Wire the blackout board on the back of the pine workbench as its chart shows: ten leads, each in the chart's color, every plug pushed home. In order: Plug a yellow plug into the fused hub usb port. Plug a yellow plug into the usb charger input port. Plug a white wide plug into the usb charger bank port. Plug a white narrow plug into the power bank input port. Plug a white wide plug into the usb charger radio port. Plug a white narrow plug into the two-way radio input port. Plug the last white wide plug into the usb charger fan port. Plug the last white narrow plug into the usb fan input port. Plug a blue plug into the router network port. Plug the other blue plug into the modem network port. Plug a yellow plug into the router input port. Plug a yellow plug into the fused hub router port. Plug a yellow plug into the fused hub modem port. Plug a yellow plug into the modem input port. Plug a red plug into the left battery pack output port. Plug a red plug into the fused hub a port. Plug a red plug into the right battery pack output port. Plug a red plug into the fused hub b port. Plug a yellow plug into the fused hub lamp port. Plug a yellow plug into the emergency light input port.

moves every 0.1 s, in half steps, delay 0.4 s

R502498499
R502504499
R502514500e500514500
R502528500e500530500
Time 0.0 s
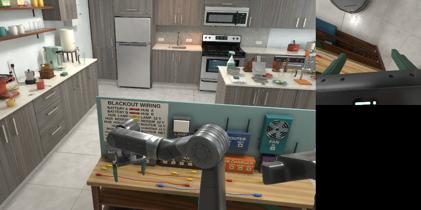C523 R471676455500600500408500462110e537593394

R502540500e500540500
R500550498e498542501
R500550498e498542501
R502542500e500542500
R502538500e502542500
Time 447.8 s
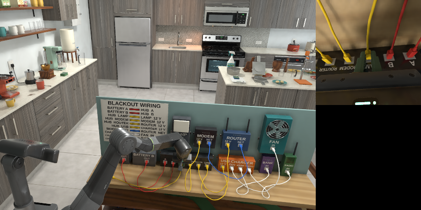C523 R539736555505587548401500511012e460649486

hold
R499500504
R500500500500500500513
hold
hold
hold
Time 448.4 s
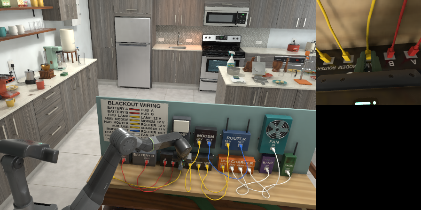C523 R539736557505587548401500511012e460650487

R498500501
hold
hold
hold
hold
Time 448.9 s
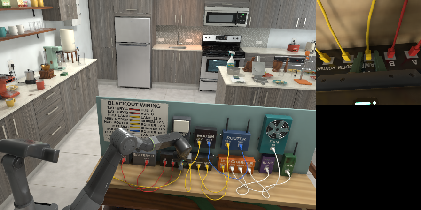C523 R540736557505588548401500511025e460650487

R498486492500500500497
R496474485500500500497
R486458475502496499500
R473452470502492499500
R447458470500482500500
R419474474500474500500
R400488477500466500500
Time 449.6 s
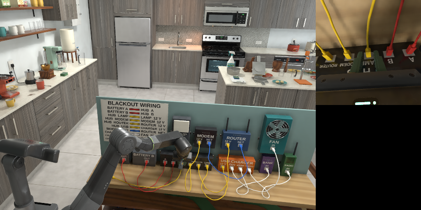C523 R538731554505587548401500510022e458647484

R389496478500462500500
R388500479500460500500
R386500479500460500500
R385500477500458500500
R385498477501458502500
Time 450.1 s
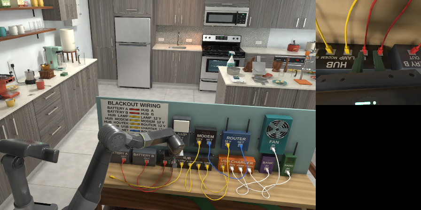C523 R520725548495587549401500489022e449639478

R385498477501460502500
R385500477500460500500
R385500477500460500500
R385500477499460502500
R387498477499460502500
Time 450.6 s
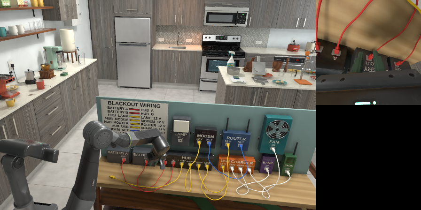C523 R490726542477587544412501453022e436632471

R389500478500460500500
R396508478500460500500
R405516480501462502500
R420526484501468502500
R435532486501474502500
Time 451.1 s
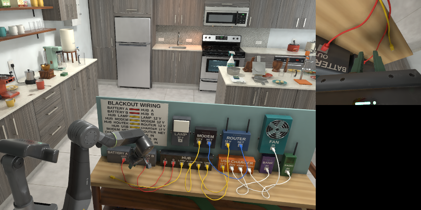C523 R457726536462587532437501422022e421627463

R455528488500480500500
R471518492500486500500
R486508496
hold
hold
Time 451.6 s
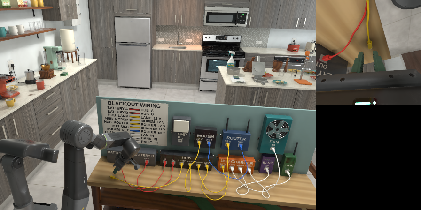C523 R437733532454587520461501408022e416626462

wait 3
R500502500
hold
hold
R498498501
hold
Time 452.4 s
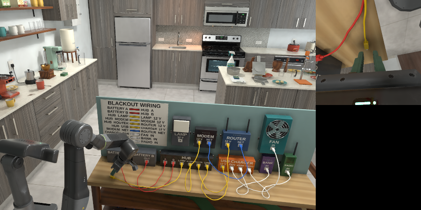C523 R436734531453586519463501407022e416626462

R498500501
R496508501
R493518504
R490528507498502501500
R488534510
R490532507500502500500
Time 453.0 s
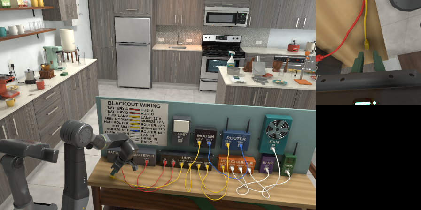C523 R436735532453586519463501407022e416626463

R494526502
R498518499
R500512500
R500506500
hold
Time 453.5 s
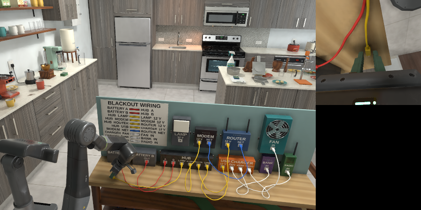C523 R433742534453586519462500408022e418627468

R499502498499500498478
hold
R499502498500500500500
hold
R500502500
